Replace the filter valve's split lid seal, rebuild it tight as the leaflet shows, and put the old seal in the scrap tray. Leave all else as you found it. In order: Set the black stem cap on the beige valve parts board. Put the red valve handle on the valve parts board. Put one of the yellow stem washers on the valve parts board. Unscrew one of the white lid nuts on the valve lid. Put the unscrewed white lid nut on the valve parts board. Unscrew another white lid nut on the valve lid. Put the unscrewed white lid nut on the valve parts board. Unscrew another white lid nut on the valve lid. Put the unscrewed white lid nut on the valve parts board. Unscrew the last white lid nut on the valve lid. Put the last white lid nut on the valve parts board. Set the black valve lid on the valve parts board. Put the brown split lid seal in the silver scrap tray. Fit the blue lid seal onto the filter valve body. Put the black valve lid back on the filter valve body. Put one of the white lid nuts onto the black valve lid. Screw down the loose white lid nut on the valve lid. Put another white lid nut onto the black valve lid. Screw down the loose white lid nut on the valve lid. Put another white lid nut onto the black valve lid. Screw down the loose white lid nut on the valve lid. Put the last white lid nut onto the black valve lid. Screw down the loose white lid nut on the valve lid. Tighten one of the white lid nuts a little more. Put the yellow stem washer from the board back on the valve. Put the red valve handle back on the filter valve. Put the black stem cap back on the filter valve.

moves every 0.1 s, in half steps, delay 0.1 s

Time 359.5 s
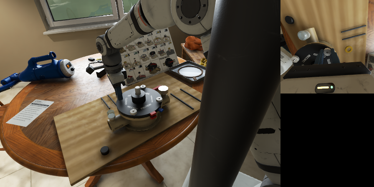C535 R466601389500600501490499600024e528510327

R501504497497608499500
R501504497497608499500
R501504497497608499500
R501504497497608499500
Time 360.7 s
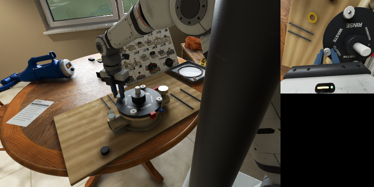C535 R466601389500600500580500440024e527510327

R502504499498608501500
R502504499498608501500
R502504499498608501500
R501504497498608501500
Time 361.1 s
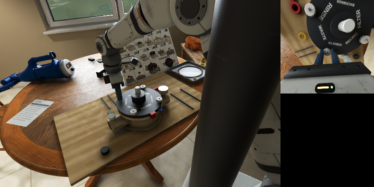C535 R466601389500600500512500401024e527510327

R501504497498610501500
R501504497498602501514
R501504497498564501510
hold
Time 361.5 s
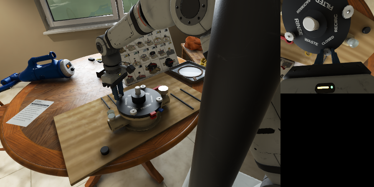C535 R467602389500600500446500416033e527510327

R500502500
hold
hold
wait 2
R500500500500454500500
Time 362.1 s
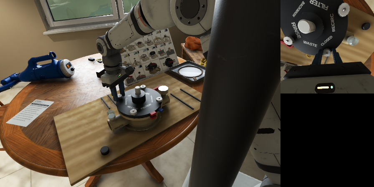C535 R467602389500600500449500414034e528510328

R500500500501408502500
R500500500501392502500
R500498500500390500500
R500498500502388499500
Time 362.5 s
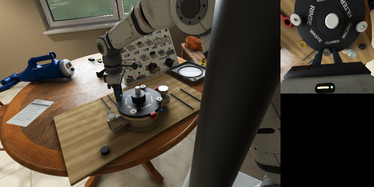C535 R466602389500600500528500404034e528510328

R500500500500390500500
R500500500500390500500
R500500500501390502500
R502500499501390502500
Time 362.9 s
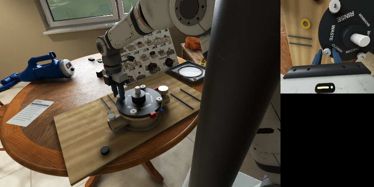C535 R466602389500600500590500456034e527510328

R502500499500390500500
R500500500502390499500
R498500501502390499500
R500498500500390500500
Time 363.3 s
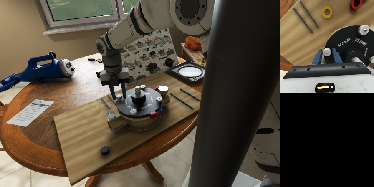C535 R466602389500600500593500537034e527510327

R500500500500388500500
R500500500500390500500
R500500500500390500500
R500500500501390502500
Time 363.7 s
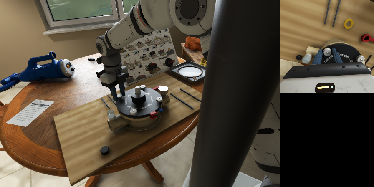C535 R466602389501600500544500590034e527510328

R500500500501390502500
R500498500502390499500
R500500500502390499500
R500500500500390500500
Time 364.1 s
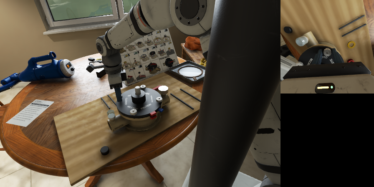C535 R466602389500600500463500593034e527510327

R500500500500390500500
R500500500501390502500
R502500499501388502500
R502498499500388500500
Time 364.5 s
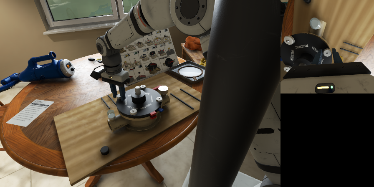C535 R467602389500600500403500524034e528510327

R500500500502390499500
R498500501503390501500
R500500500501398502500
R500500500500436500500
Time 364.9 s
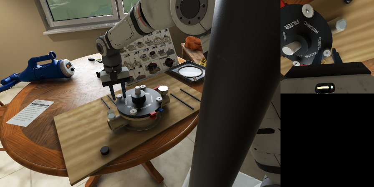C535 R466602389500600500413500451034e528510327

hold
hold
R500500500500500500480
hold
hold
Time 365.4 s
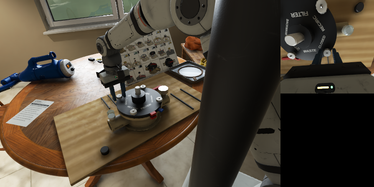C535 R466602389500600500415500447029e527510327

hold
R500498500
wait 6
R500496500
hold
hold
R500496500500546500500
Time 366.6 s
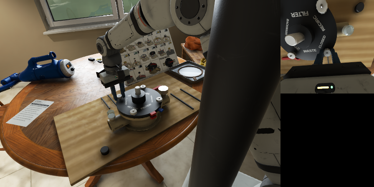C535 R466602389500600500415500447025e528510327

R500496500498594501500
R500496500498610501500
R500496500500610500500
R500496500500610500500
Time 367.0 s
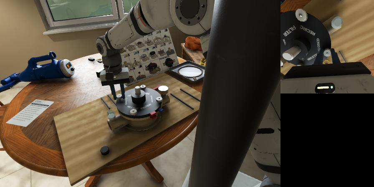C535 R466602389500600501402500520025e527510327

R500496500498610501500
R502496499498610501500
R502496499498610501500
R502496499500610500500
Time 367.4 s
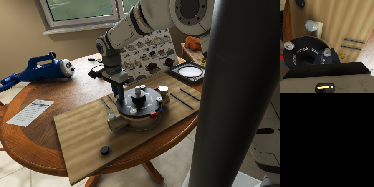C535 R466602389500600500440500580025e528510327

R502496499499612498500
R502496499497612499500
R502496499498610501500
R502496499498610501500
